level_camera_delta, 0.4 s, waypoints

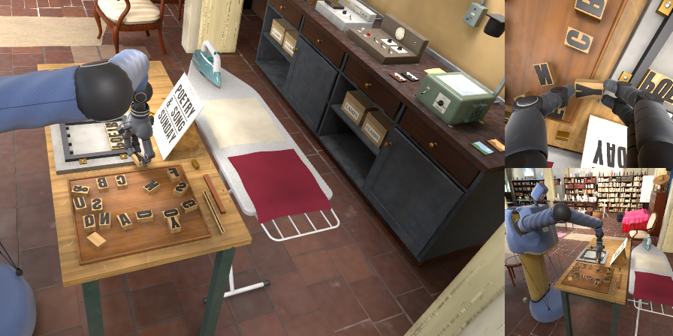R -224 972 1123, 0 100 0, -67 0 74, 46, tips 0 -35 176, 15 34 178, -15 34 178. Base. Camera 1917, 12 64 76, 98 -18 0

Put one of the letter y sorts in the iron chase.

R427501606500437501486t500510498i500493499m500493499 B500500500
